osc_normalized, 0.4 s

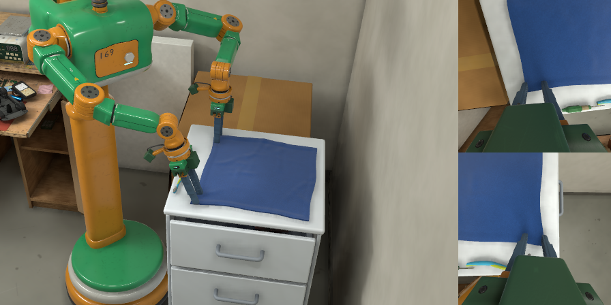R 479 31 17, 27 22 -94, 64 -77 0, 29. L 290 243 15, 1 0 -100, 67 -74 1, 29. Camera 1428 -646 1085, -61 50 -62, 61 79 5

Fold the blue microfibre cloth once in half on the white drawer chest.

[-0.009, 0.006, -0.010, 0.000, 0.000, 0.000, 0.40, 0.002, -0.002, -0.008, 0.004, 0.000, 0.001, 0.48]
